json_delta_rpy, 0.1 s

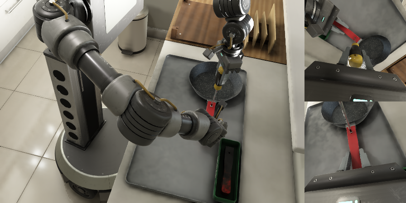R 533 -68 38, -14 71 -69, 98 19 0, 27. L 520 3 203, -1 1 -100, -60 80 2, 33. Base. Camera 588 -800 941, -24 61 -76, 90 43 6

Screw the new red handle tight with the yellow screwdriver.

{"right": {"grip": 0.00}, "left": {"position": {"x": 0.2, "y": -0.3, "z": 1.7}, "rotation": {"roll": -0.3, "pitch": 0.1, "yaw": 6.1}, "grip": 0.21}}
